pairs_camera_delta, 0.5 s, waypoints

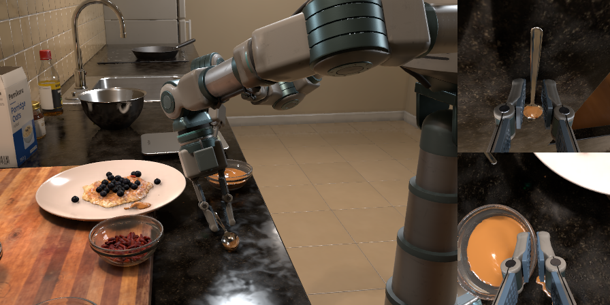R -51 21 993, -3 95 -30, -93 8 35, 6. L -14 116 809, 28 96 4, 94 -29 19, 17. Base. Camera 401, 0 -94 -33

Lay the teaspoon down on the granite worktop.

R: position x=+0 y=+0 z=+0 rotation rx=+0.0 ry=+0.0 rz=+0.1 grip=-6 | L: position x=+0 y=+0 z=+0 rotation rx=+0.0 ry=+0.0 rz=-0.1 grip=-17
